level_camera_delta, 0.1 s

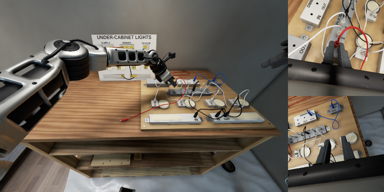R 468 144 342, 3 82 57, 100 0 -7, 26. L 168 305 456, 68 72 13, 19 0 -98, 11. Base. Head 8 41. Camera 399, 0 66 75, 100 0 0

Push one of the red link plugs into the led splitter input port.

R500500500 L501514502500499501489 B500500500
